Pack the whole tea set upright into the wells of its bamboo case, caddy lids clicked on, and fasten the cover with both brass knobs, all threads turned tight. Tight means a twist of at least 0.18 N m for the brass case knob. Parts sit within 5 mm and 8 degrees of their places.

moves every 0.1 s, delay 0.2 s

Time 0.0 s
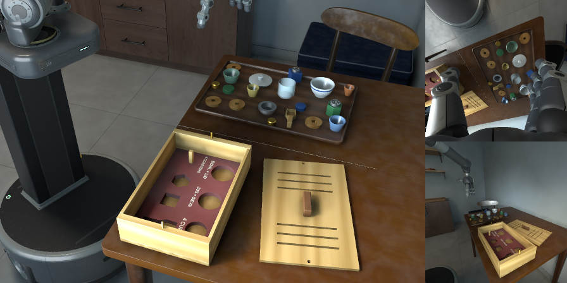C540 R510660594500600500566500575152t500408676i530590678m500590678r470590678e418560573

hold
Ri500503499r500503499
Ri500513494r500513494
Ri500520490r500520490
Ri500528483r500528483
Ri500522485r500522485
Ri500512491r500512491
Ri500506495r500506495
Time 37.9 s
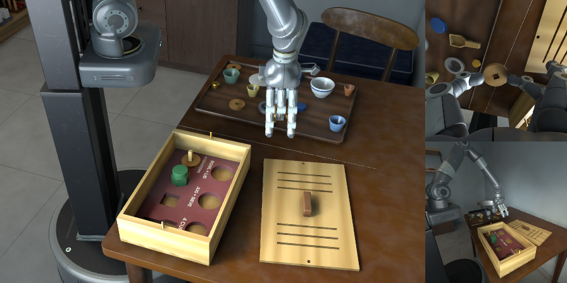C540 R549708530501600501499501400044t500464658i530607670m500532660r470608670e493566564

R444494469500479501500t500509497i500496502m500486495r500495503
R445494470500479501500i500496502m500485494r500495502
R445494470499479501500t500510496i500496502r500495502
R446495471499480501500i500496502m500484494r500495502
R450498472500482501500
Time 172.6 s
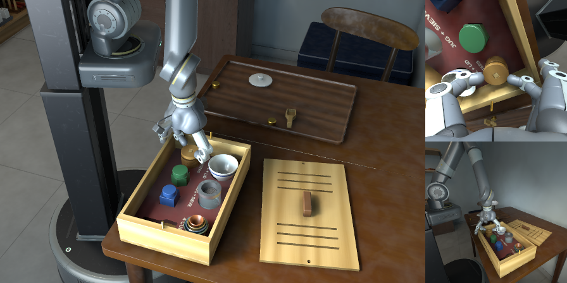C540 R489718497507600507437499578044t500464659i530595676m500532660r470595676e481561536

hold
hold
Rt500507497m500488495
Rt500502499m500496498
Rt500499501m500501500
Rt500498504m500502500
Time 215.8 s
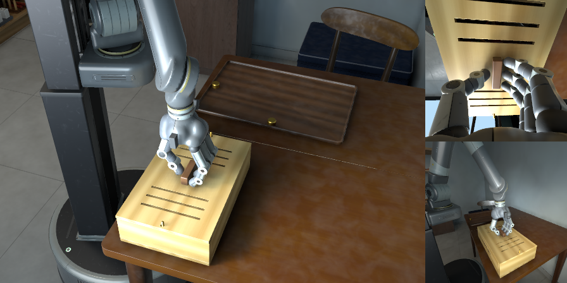C540 R489706464506600499595494468026t500475675i530524678m500524678r470524678e454558516

R501476501500500503500t500499500
R500478501501500504500r500501500
R500485500501500504500
R500493499
hold
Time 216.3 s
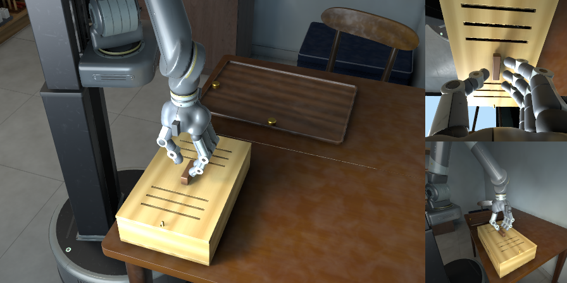C540 R489697465501600500595499469028t500473676i530524678m500524678r470524678e453555522

hold
hold
Rt500497502i500503501m500503501r500505502
Rt500481506i500519505m500519505r500523504
Rt500457506i500537505m500537505r500560501
Rt500442500i500555500m500555500r500587482
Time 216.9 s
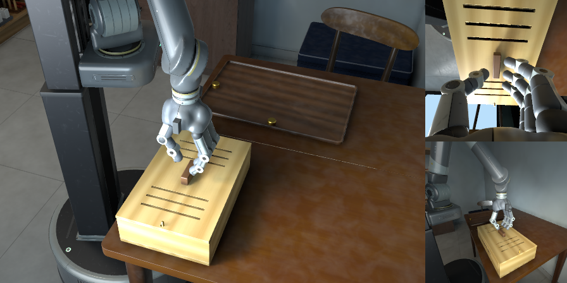C540 R489696464500600500595500469031t500472677i530526679m500526679r470527679e453555523

Rt500454496i500549495m500549495r500566482
Rt500472494r500535483
Rt500483494r500516489
Rt500490496r500512490
Rt500495498
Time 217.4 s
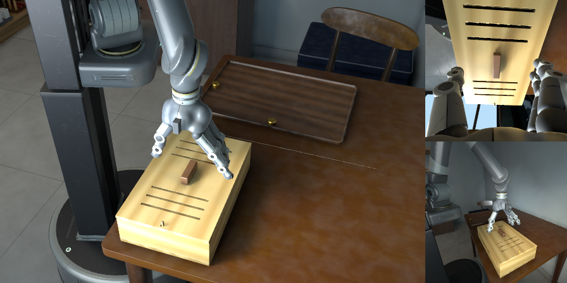C540 R489696464500600500595500469151t500414679i530588679m500588679r470614666e453555523

R503500504t500507499i500492499m500492499r500503497
R509500511t500512500i500488500m500488500
R517502523i500489499m500489499
R526505535t500509499i500489499m500489499
R532507544500501500500t500508500i500489500m500489500
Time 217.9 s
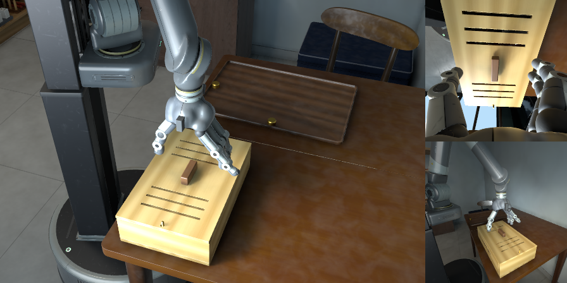C540 R492696468500600500595500468140t500417677i530580679m500580678r470621661e454555524

R536507547t500507499i500488500m500488500
R537508549t500507499i500488500m500487500
R537508550500500499500t500507499i500488500m500488500
R536508549t500508500i500488500m500488500
R536508549501501499500t500509500i500488500m500488500
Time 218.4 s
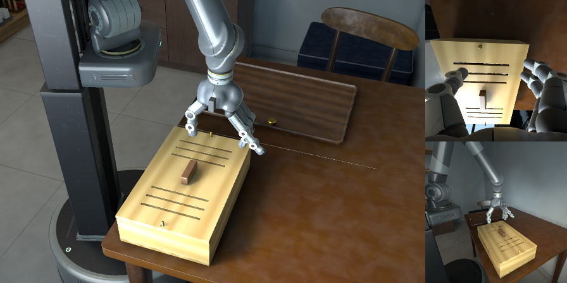C540 R510700493500600499595500467112t500427676i530563678m500563678r470621660e460554531

R537508549t500509500i500488500m500488500
R537508549t500510500i500488500m500488500
R537508549500500499500t500510500i500488500m500488500
R536509549500501499500t500511500i500488500m500488500
R536510548t500510500i500488500m500488500
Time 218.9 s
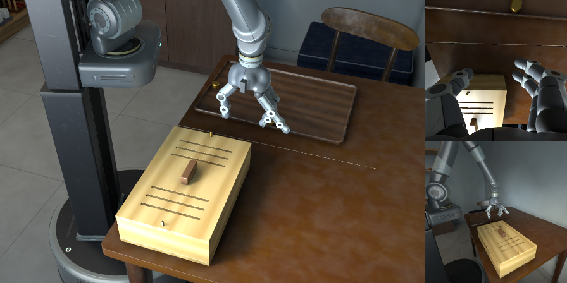C540 R530704520500600499594499466083t500439676i530545678m500545678r470621660e471556537

R533513545t500511500i500488500m500489500e527513510
R528516538t500512500i500495500m500495500
R521519528t500512500i500496500m500496500
R514519519t500512500i500498500
R507516509t500512500
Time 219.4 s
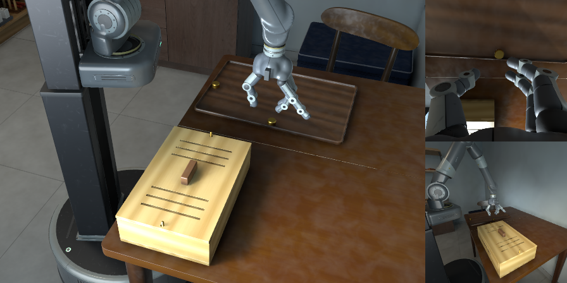C540 R547712544500600499594499465053t500454676i530531678m500531678r470621660e486563544

R502510502t500503499i500497499m500497499
R500504500500501499500t500511497i500490497m500490497r500501499
Rt500502500i500499500m500499500r500504497
Rt500511498i500494499m500494499r500502498
Rt500500502i500505502m500505502r500504496
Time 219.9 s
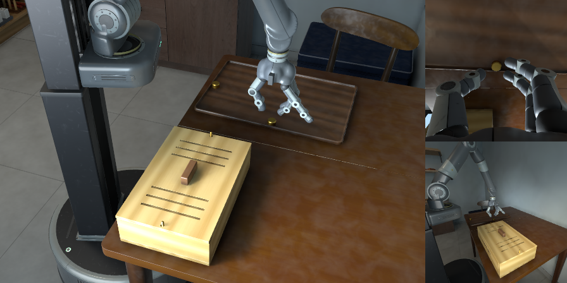C540 R550718548501600499594499465033t500467675i530524676m500524676r470620661e493567547

Rt500500501
Ri500505501
hold
hold
R500507500
R500514500
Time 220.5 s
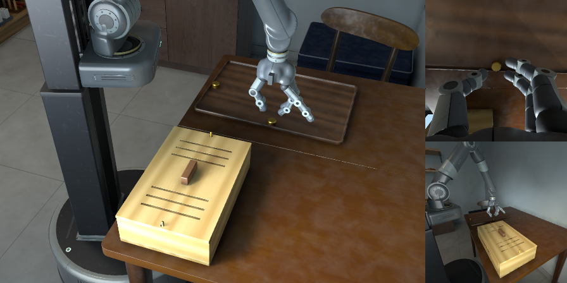C540 R550718548501600499594498465035t500470676i530528678m500528678r470624657e493567547

R500517500
R500517500
R500515500
R500512500
R500508500
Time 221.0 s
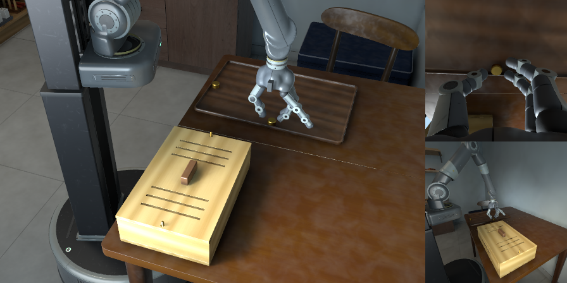C540 R550725548501600499594499465035t500470676i530528678m500528678r470624657e498571546

R500505500
R500503500
hold
hold
Rt500505500i500495500m500495500
hold
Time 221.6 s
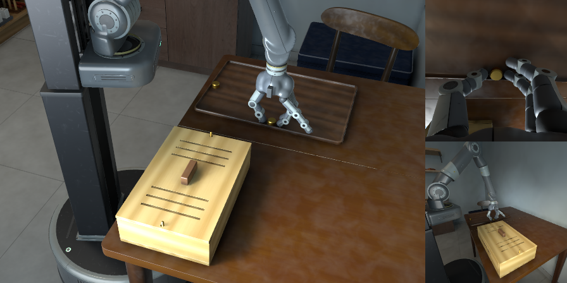C540 R550729548501600499594499465035t500470676i530528678m500528678r470624657e501574546

Ri500495500m500495500
Rt500505500i500496500m500496500
Rt500502500i500499500m500498500
Rt500505499i500497499m500496499r500497503
R500501499t500508497i500495498m500493497r500493506
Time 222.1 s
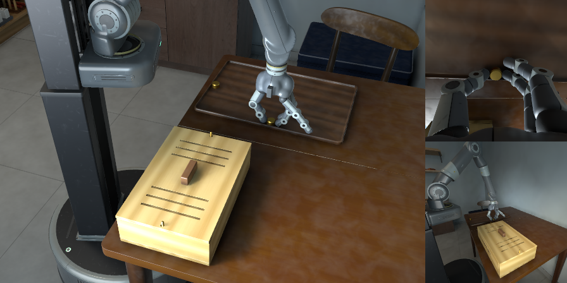C540 R550729548501600499594499465026t500474676i530522678m500523678r470624657e501574546

Rt500510497i500494498m500492497r500493506
R499495499500499499500i500494498r500492506
R499485499500498500500m500492498r500492506
R494473495500492500500i500498500m500490497r500492506
R486463487500483500500r500492505
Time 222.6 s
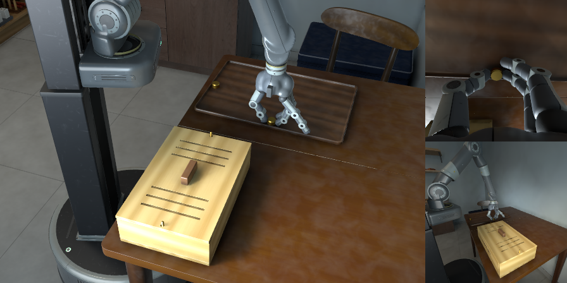C540 R550727548502600499594498466023t500477675i530516676m500523678r470616664e500573546

R476464479500473500500i500499500m500489497r500492505
R470473473500465500500r500492505
R467481471500461501500r500492505
R468485472500462501500r500492504
R469486473500463501500
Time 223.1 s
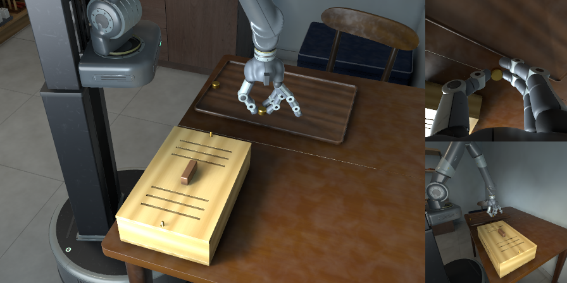C540 R539711538502600500599498512023t500477675i530515676m500523678r470604672e483561539

R470486474500464501500
R471486475500465501500r500497501
R472486475500466501500
R473487475500467500500
R473488476500468500500
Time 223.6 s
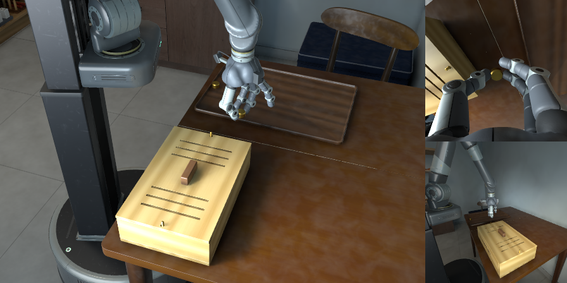C540 R522703523501600501569498573022t500477675i530514676m500523678r470596676e465555532

R474488477500469501500
R475488478500470501500
R478489481500473501500
R482491485500478501500
R487494489500484500500
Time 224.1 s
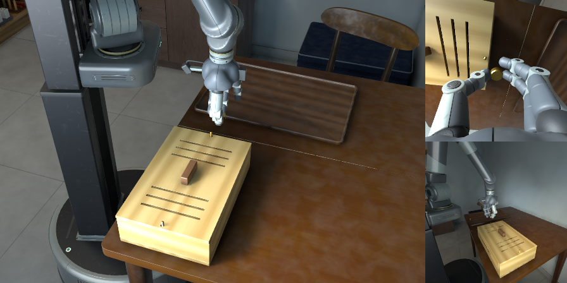C540 R508696510501600502517498599022t500477675i530514676m500523678r470595676e451551534

R492496492500490500500
R495497496499494501500
hold
R500500500500500500500
hold
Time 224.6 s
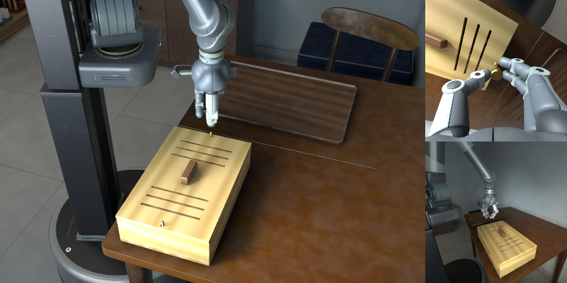C540 R502694506500600502494498600022t500477675i530514676m500523678r470595676e447550537

Rm500488496
hold
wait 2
R500502499502500499500
R501506498503500499500
R501510498502500499500e500504483
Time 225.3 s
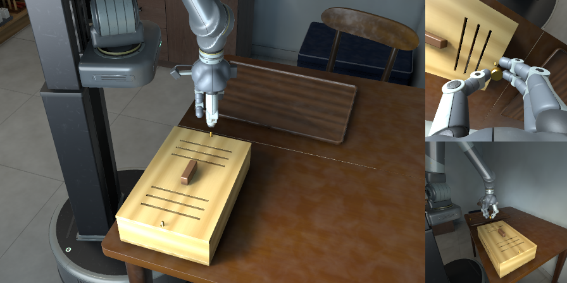C540 R503694505500600502494498600022t500477675i530514676m500523678r470595676e447550537

R500512499
R500512500
R500512501
R500512500
R499511500
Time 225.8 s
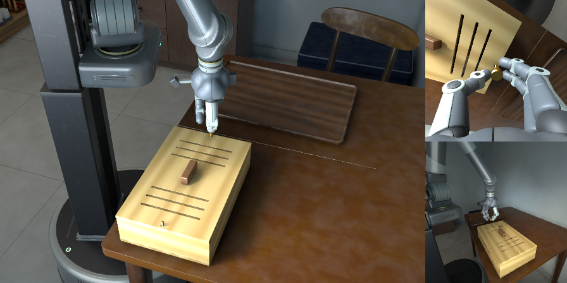C540 R503699505501600505494495600022t500477675i530514676m500523678r470595676e448552529

R500508500
R500507500
R500505500
R500503500
R500502500
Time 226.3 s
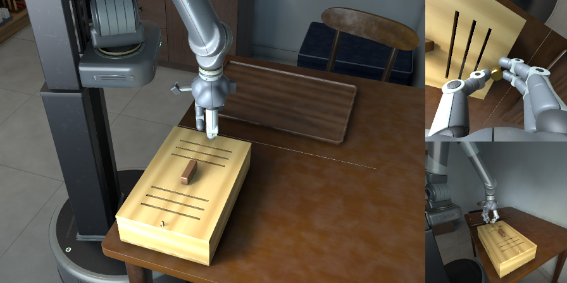C540 R503705505501600505494495600022t500477675i530514676m500523678r470595676e451554524

hold
hold
R500499500500523500500
R499500500500547500500
R499500501500554500500
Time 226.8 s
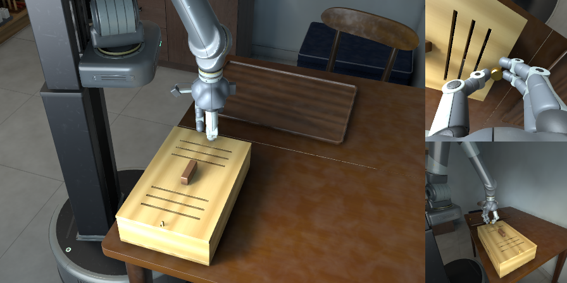C540 R503706505501600505494495600022t500477675i530514676m500523678r470595676e451555523

R499499501500552500500
R499500501500550500500
R499500501500549500500
R500499502500548500500
R500500502500546500500
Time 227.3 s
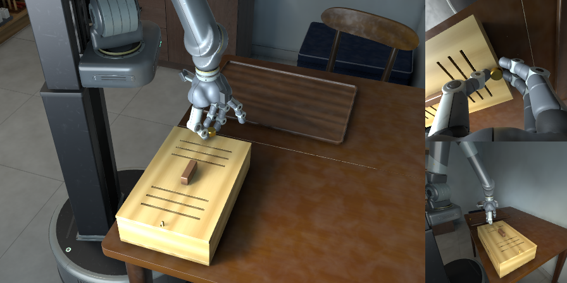C540 R502706505505600502577495564022t500477675i530514676m500523678r470595676e454553530

R500500502500546500500
R500500502500546500500
R500500502500545500500
R501500502500545500500
R501500502500546501500
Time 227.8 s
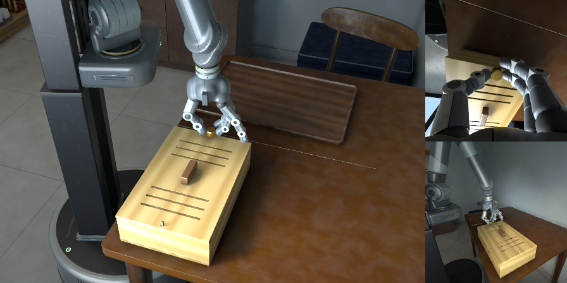C540 R502706506505600497598495479022t500477675i530514676m500522678r470595676e457552536

R501500501500546501500
R501500501500547500500
R501499501500548500500
R502500501500550500500
R502500501500552500500t500506499
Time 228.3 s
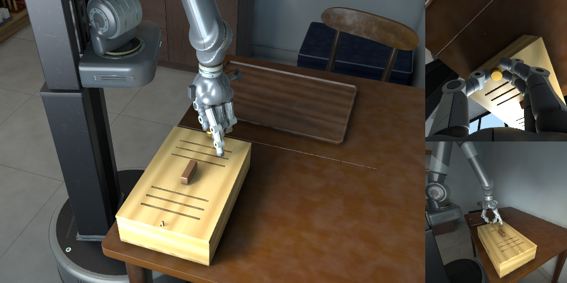C540 R503706506501600495546495411022t500477675i530514676m500523678r470595676e461552540

R502499501500553500500e507502503
R502500500500554500500
R502500500500555500500t500504499i500501501m500489497
R501500500500555500500t500502499i500502501m500491497
R501500499500555500500t500501499i500503501m500492497
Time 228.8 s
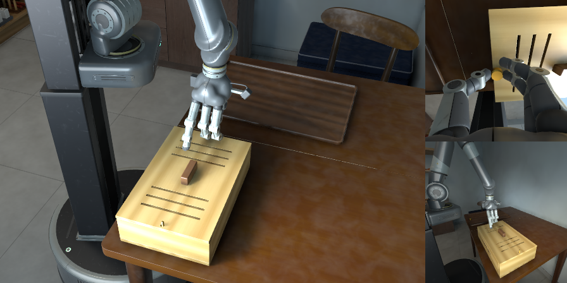C540 R503706506496600497450496413022t500478676i530514676m500523678r470595676e465553542

R501500499500555500500t500500499i500503501m500493498r500504498
R501500499500555500500i500503501m500494498r500508496
R501500499500555500500t500503499i500501500m500491497r500508496
R500500499500554500500t500506499i500497499m500489497r500504498e505502503
R500500499500555500500t500508498i500495498m500487496r500498501
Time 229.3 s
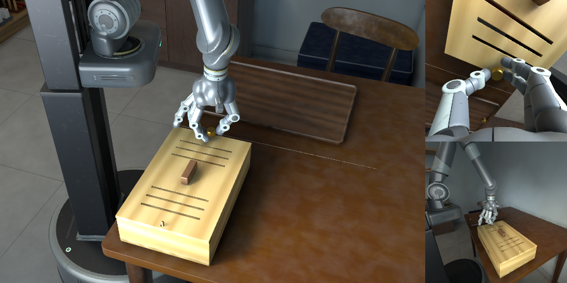C540 R503706505496600502400496501024t500476675i530518677m500523678r470598674e470554545

R500500499500555500500r500495503
R500500500500552500500m500488497r500494503
R499500500500540500500t500505499i500500501m500489497r500495502e512504515
R499500500500528500500t500504499i500502501m500490497e519507522
R500500501500522501500t500503499i500503501m500491497r500498501e522510526
